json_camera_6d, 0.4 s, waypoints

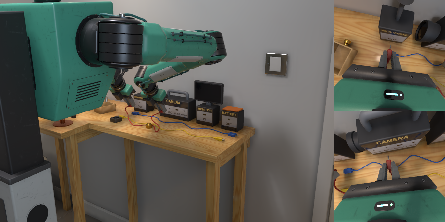R -21 -8 1611, 35 63 69, 80 17 -57, 13. L -173 -36 1720, 35 63 69, 81 16 -56, 13. Base. Camera 1396, -2 -95 -30
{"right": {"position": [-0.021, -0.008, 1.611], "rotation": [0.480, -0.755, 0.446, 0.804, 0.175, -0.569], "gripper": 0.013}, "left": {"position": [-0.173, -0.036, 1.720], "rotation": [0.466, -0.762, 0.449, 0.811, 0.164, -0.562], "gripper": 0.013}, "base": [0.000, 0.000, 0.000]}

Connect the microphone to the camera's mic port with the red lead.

{"right": {"position": [-0.006, -0.014, 1.634], "rotation": [0.477, -0.759, 0.443, 0.804, 0.172, -0.570], "gripper": 0.000}, "left": {"position": [-0.154, -0.045, 1.740], "rotation": [0.465, -0.763, 0.449, 0.811, 0.163, -0.562], "gripper": 0.000}, "base": [0.000, 0.000, 0.000]}
